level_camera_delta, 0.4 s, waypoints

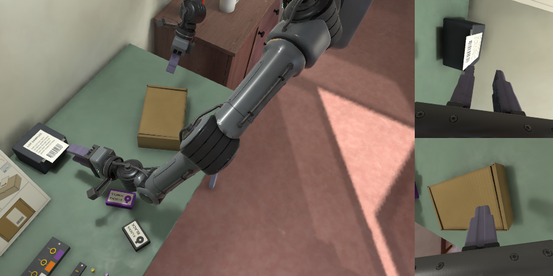R -32 889 903, -29 88 -38, 8 42 90, 0. L -289 913 552, -86 26 45, -23 -97 12, 30. Base. Camera 1830, 9 82 57, 99 -11 0

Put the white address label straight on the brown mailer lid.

R500500500500500500501 L470548514505500510500 B500500500
